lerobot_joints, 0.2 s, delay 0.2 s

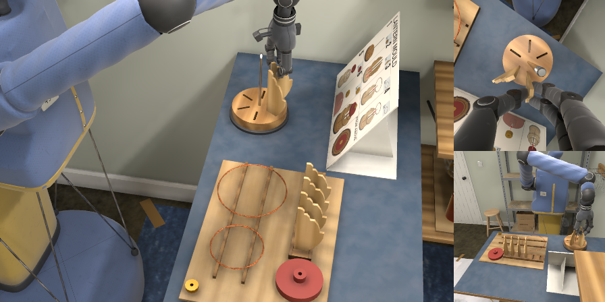R joints 126 -9 -113 84 -60 40 66, 688 310 164, -4 6 -100, -53 85 7, 0, tips 0 -12 176, 15 10 177, -15 10 177. Torso joints 529. Base. Camera 962 -1165 1353, -20 67 -71, 96 27 -1
{"j1.pos": 126.0, "j2.pos": -9.1, "j3.pos": -113.1, "j4.pos": 84.1, "j5.pos": -59.8, "j6.pos": 39.7, "j7.pos": 65.7, "grip.pos": 0, "thumb_x.pos": 0.0, "thumb_y.pos": -12.3, "thumb_z.pos": 175.5, "index_x.pos": 15.2, "index_y.pos": 10.3, "index_z.pos": 177.2, "middle_x.pos": -15.2, "middle_y.pos": 9.6, "middle_z.pos": 177.4, "t1.pos": 529.1, "forward.pos": 0.0, "left.pos": 0.0, "turn_left.pos": 0.0}

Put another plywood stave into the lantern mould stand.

{"j1.pos": 125.6, "j2.pos": -9.1, "j3.pos": -113.1, "j4.pos": 84.2, "j5.pos": -59.7, "j6.pos": 39.3, "j7.pos": 65.8, "grip.pos": 0, "thumb_x.pos": 0.0, "thumb_y.pos": -0.1, "thumb_z.pos": 170.4, "index_x.pos": 15.2, "index_y.pos": 0.3, "index_z.pos": 173.2, "middle_x.pos": -15.2, "middle_y.pos": -0.4, "middle_z.pos": 173.3, "t1.pos": 529.0, "forward.pos": 0.0, "left.pos": 0.0, "turn_left.pos": 0.0}
